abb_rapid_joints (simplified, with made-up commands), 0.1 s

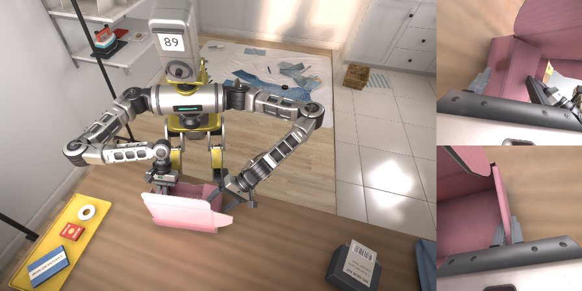R joints 85 35 -90 128 -122 98 102, 402 -108 37, 46 -10 -88, -18 -98 2, 9. L joints 106 56 -112 110 -60 40 35, 458 108 82, 19 -67 -72, -14 -74 66, 74. Torso joints 246. Base. Camera 834 91 850, -65 3 -76, 5 100 0
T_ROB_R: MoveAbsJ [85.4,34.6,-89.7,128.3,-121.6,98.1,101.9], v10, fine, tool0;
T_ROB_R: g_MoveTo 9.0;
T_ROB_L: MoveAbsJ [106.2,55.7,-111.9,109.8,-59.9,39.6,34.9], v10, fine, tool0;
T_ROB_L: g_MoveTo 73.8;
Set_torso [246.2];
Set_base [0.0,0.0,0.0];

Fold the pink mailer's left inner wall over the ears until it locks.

T_ROB_R: MoveAbsJ [85.0,33.7,-90.9,127.4,-122.1,98.8,102.2], v60, fine, tool0;
T_ROB_R: g_MoveTo 0.0;
T_ROB_L: MoveAbsJ [111.4,49.5,-117.8,111.5,-70.6,38.6,46.7], v300, fine, tool0;
T_ROB_L: g_MoveTo 67.8;
Set_torso [245.0];
Set_base [-0.1,0.0,0.0];
